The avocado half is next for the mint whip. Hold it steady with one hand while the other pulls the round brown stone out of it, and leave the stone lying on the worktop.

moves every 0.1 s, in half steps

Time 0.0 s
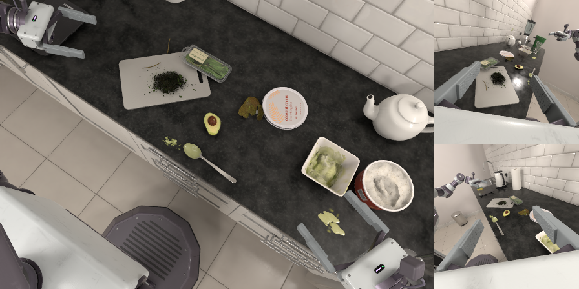C571 R557632259449522583584492553104e557649159 L424652370598515489490498401104e333654318

R498498499 L500498497500500500497
R492506507 L508502493500500503500
R484516518497502498495 L524506486500498507493
R472528534494504498500 L544512476500496513500
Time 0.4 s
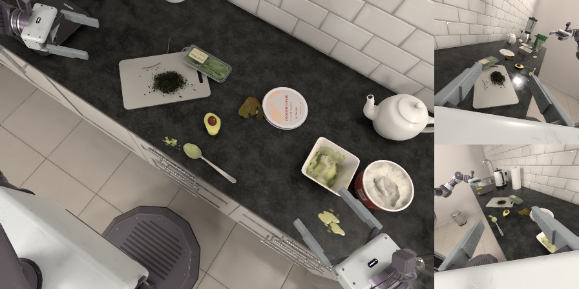C571 R555635262450524583585492553099e557650159 L427653368598518490491497400096e333655318

R461540548491504498496 L561518466501496518493
R452550559490504497500 L575524459502496524500
R446556567488506496496 L584526453500494526491
R443558570488506496500 L588526452500494526500e539508535
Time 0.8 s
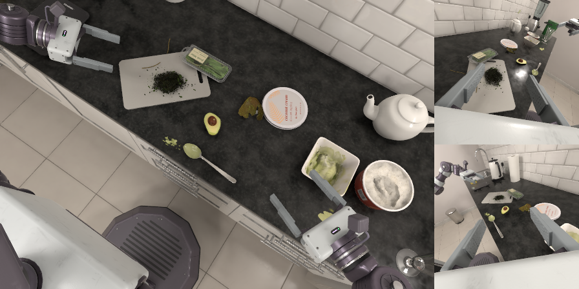C571 R545645275453531583586494551092e559650161 L443659360594534494495497400082e337657321

R442558569488506496496 L588526452502494527491e553506546
R447554563490506497500 L579522457502496524500e561504549
R458544551491506498500e522470530 L565518462501496521500
R465536542493506500500e519522550 L554516466501496518500e552490540
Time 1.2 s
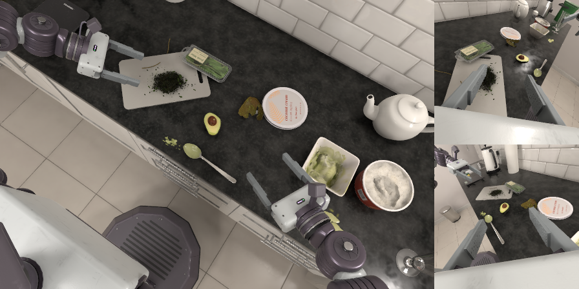C571 R536656288457538582588497548088e563642166 L459663352587549497498497400076e348658330

R463536545492506497496e517560573 L557516466501496518494e554478544
R452548556490506497500 L569522460500496523500e571464555
R444556566488504496496 L581524454500494526492e595454563
R442558572486504495500 L587526453502494527500e611444563
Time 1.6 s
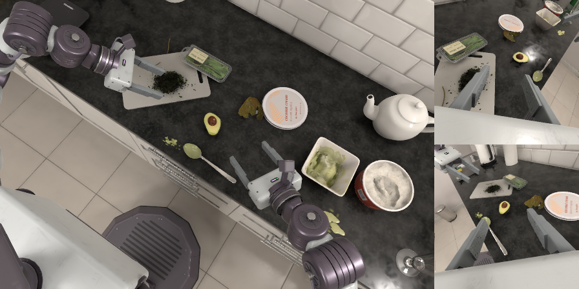C571 R526667300460545580589498545080e566656185 L474668344578563500503497400063e363652341

R443558570486506495496 L585524452502494527491e618436556
R443558567488508496500 L582524449502494527500e631428546
R446556564488506496500 L575522452500496526493e632424531
R449550559488506496500 L570520455500496526500e627428519
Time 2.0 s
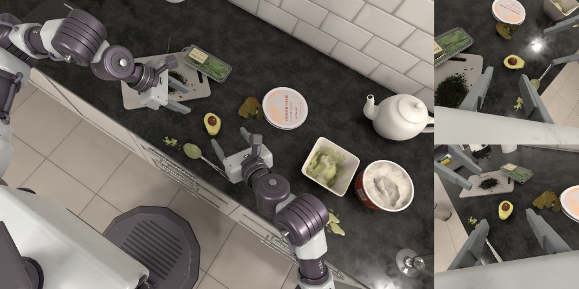C571 R515678315465553577591500542076e564666209 L491673334565576503507499400052e389637350

R458540548490506497496 L557516466501496521500e602436508
R468530536492504497500 L542512475502496514500e576444500
R479518521 L523506483501498508500e542460497
R488506509 L509500489
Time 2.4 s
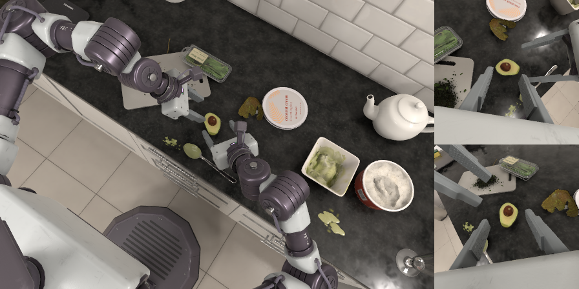C571 R509684322467557575592500540072e560670223 L499676330557582505509501400052e405625351

L501498496499500502497
L498498499
hold
hold
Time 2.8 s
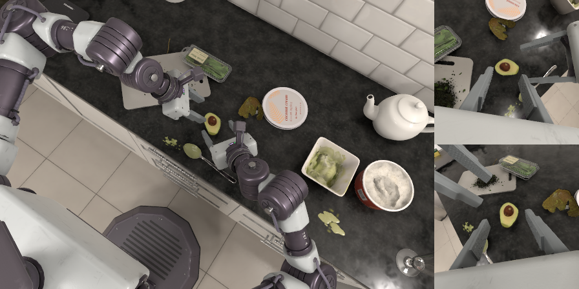C571 R509684322468557576592500540072e560670223 L499676330557582505509500400049e406625351

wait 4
L497498498
R497498498
L497496498
hold
L497498498
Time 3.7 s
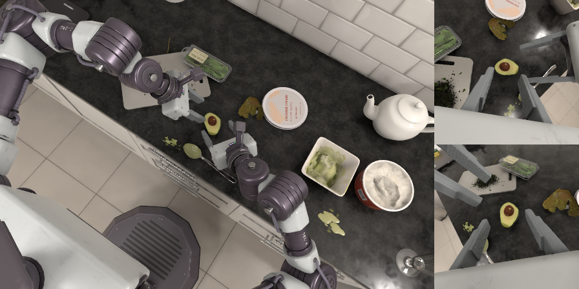C571 R509684321468557576592500540072e560670223 L499676330557582505509500400049e406625351

hold
R497500500 L500502497
R495508509502496501500 L506508499500504500500e499504502
R491520518505490504500 L511516499501510498500e499508502
R488532526506484505500 L517522501501514498500
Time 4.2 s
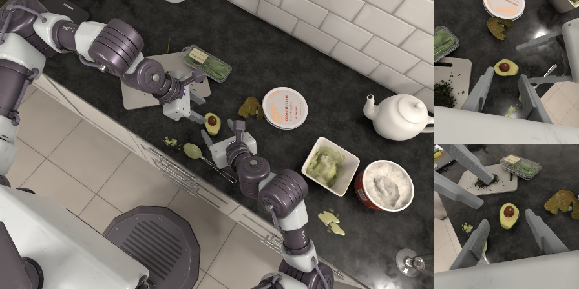C571 R508686323465556575590500543072e559673223 L500678330557582503506500400049e406625351

R486540532509482505495 L521528499500518500497
R484540533508486503500 L526534500500520500500
R484536531506490502493 L526534500500522500500
R487526523504494501500 L522530497500520497500
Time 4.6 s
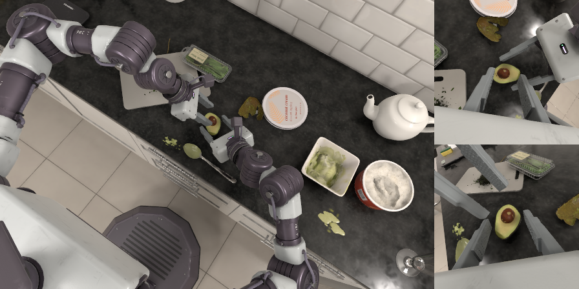C571 R505695330455551573585500552065e554679224 L506685330557582495492500400046e409630350

R489516514502498501495 L517522498500514497500
R494506505 L511518499500510500500
L507510498500508500500
hold
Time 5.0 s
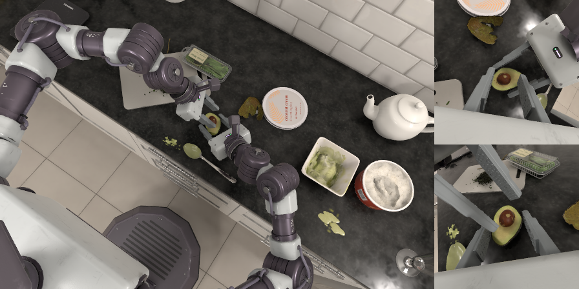C571 R504697332454551573585500553060e552681225 L509689330557582490483500401046e410634350

hold
L498498499
R497498498500500500484
hold
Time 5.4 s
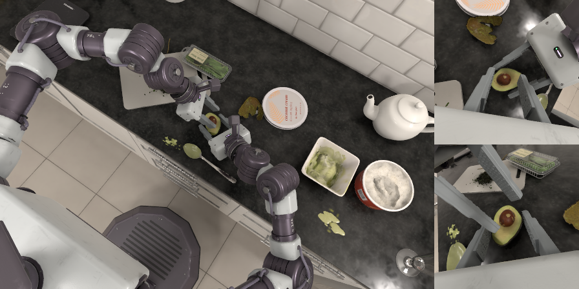C571 R504697332454550573585501553058e552681225 L509689330557582490483500402046e410634350

R498498499
hold
hold
hold
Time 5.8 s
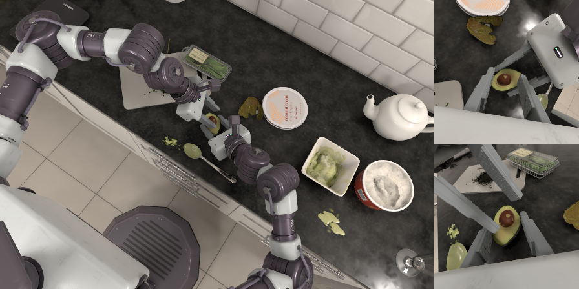C571 R504697332454551573585501553051e552681225 L509689330557582490483500402046e410634350

hold
hold
L501512498500500500494
L502526497500500500490
L502532497
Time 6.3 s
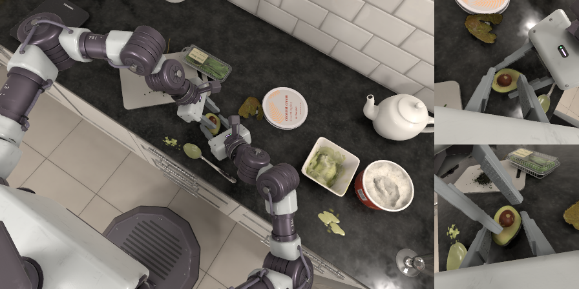C571 R504697332454551573585501553053e552681225 L509692330556582490483500402040e411636350

L501522498
L498512499
hold
L496508499502500501490
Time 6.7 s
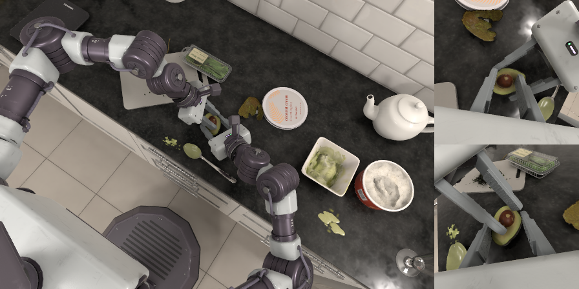C571 R504697332454551573585501553054e552681225 L510694330557582490483500402036e411637349

L497508500502500501490
L497506500502500501490
L497506500500500500491
hold
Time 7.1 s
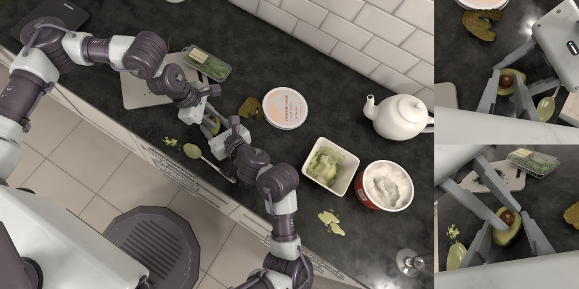C571 R504697332454551573585501553054e552681225 L510694330557581490482501402026e411638349

hold
L496498499500500503493
L496488499
L496472499
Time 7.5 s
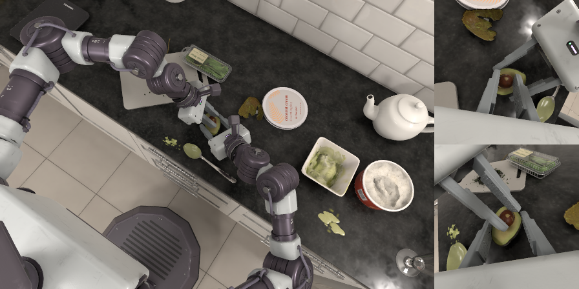C571 R504697333454550573585501553054e552681225 L510694330556582490482500402026e411637349

L491458498
L486456499
L482462501
L486474502
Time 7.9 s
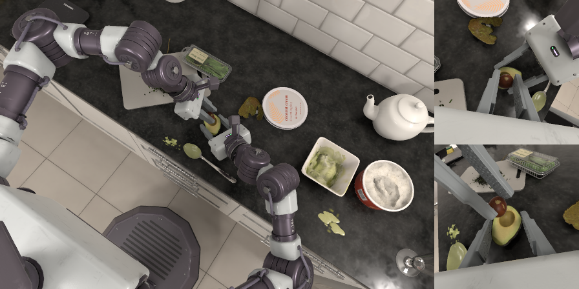C571 R504697332454550573585501553054e552681225 L507686330556582490482500402026e409632350

hold
hold
hold
hold
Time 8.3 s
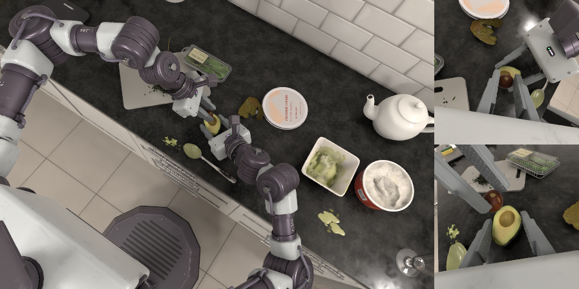C571 R504697332454551573585501553054e552681225 L507684330556582490482500402026e409631350

L480500497500494500500
L461500498500488500500
L438502498500484497500
L423504499498480499500
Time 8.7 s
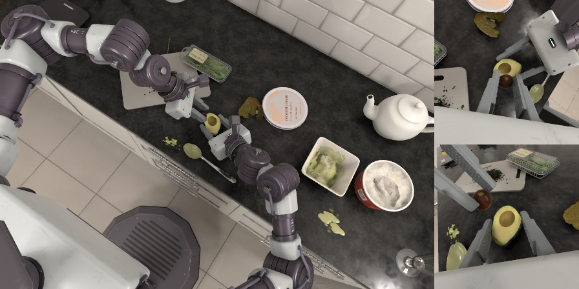C571 R504697332454550573585501553054e552681225 L500685330557582494489500401026e402632351

L412514500500476500500
L414526500499476502500
L441546498499484502500
L473556499
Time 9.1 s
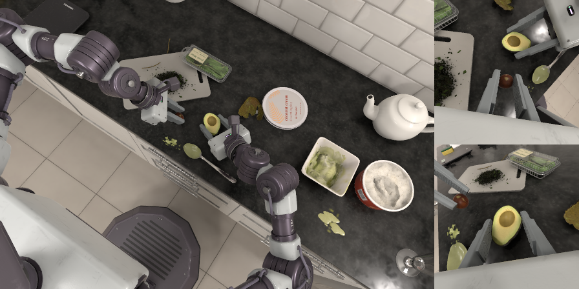C571 R504697332454551573585501553054e552681225 L484690330558582503505500400026e388635350

L494550498
L498534499
L500514497
hold
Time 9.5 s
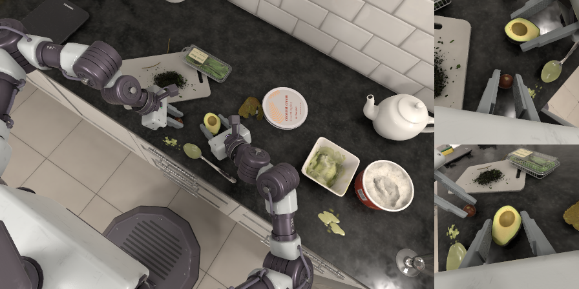C571 R504697332454550573585501553054e552681225 L484697331558582503505500400026e386641349

hold
hold
L498498499500500500500
hold
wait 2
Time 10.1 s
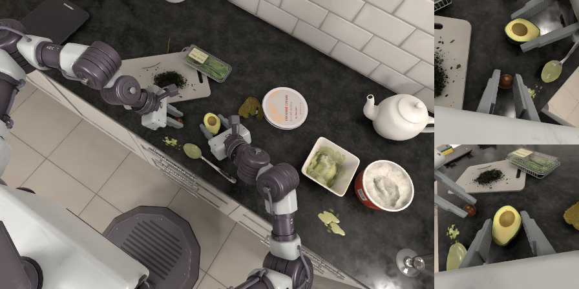C571 R504697332454551573585501553054e552681225 L484697331558581503505500400026e386641349

R500498497501500498510 L500500497500500500522
R500498497501500498508
R498498499500500500500
R498498499
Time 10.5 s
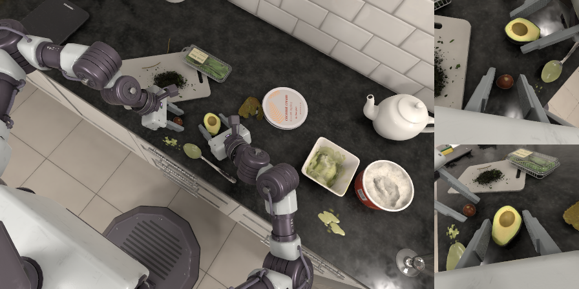C571 R504697333454550573585500553062e552681225 L484698331558582503505500400047e386641349

hold
hold
R500498497500500500506 L498496499500500500506
R502486494 L496484499
R504470488500500500511 L490468497502500501512
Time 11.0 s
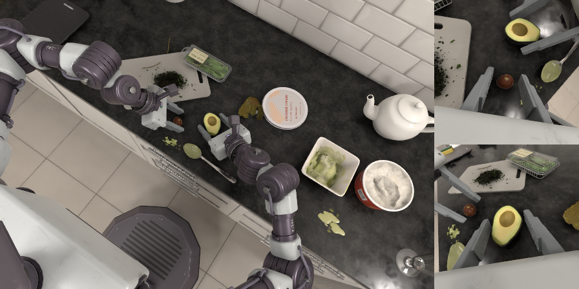C571 R504696332454551573585500553068e552680225 L483697331558582503505499400053e386640349

R511448479 L484444495
R517432468 L478424496
R525422458e520472497 L470406497e476426502
R527420452e536450480 L464400495e465412496
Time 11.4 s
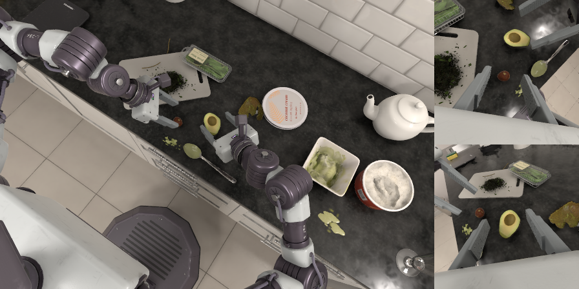C571 R508684326455551573585500553074e557674223 L479682330558582503505500400060e384629350

R525424454 L462404496e462418494
R525432458 L468414496e469428488
R517448468 L477434497e473444489
R513464477 L484452498e479460491
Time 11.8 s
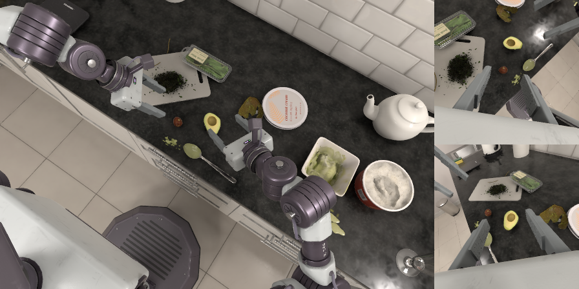C571 R513670318455551573585500553074e564664218 L473665330558582504506501400060e376613348

R506478489 L490474497e488480496
hold
hold
hold
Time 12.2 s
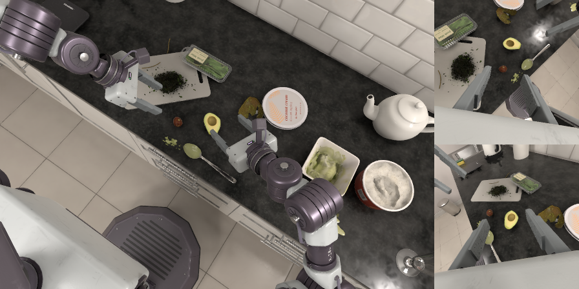C571 R514667317454551573585500553074e565662217 L471662330557582503505500400060e375611347

hold
hold
hold
hold
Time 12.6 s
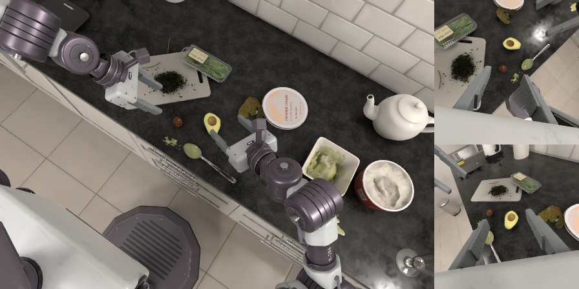C571 R514667317454551573585500553074e565662217 L471662330557582503505500400060e375611347

hold
hold
L498498499
